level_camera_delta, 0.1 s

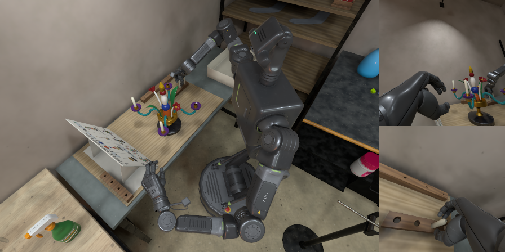R -109 948 1071, 0 100 0, -54 0 84, 29, tips 15 25 124, 24 69 125, 6 68 125, -10 40 66, -21 39 60. L -169 794 374, -3 41 91, 55 77 -32, 26, tips 15 -26 124, 24 -67 125, 7 -68 125, -10 -40 66, -21 -39 60. Base. Camera 1876, -4 80 59, 100 4 0

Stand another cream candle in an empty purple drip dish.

R500500500500500500492t500503500i500495500m500495500r500500500l500500500 L500500500500500500500t500500500r500500500l500500500 B500500500
